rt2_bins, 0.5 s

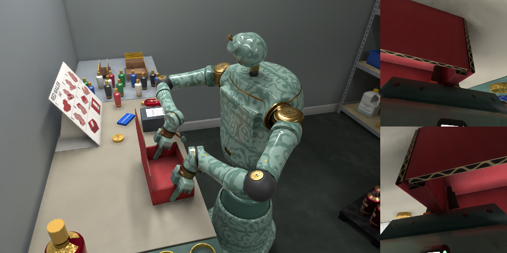R 474 -125 24, 48 -2 -88, 8 100 2, 18. L 488 148 24, 47 -5 -88, 8 100 -1, 11. Base. Camera 731 879 875, -33 -76 -56, -92 39 1

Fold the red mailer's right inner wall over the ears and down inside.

0 130 127 142 127 129 128 195 126 125 141 128 128 128 194 128 128 128
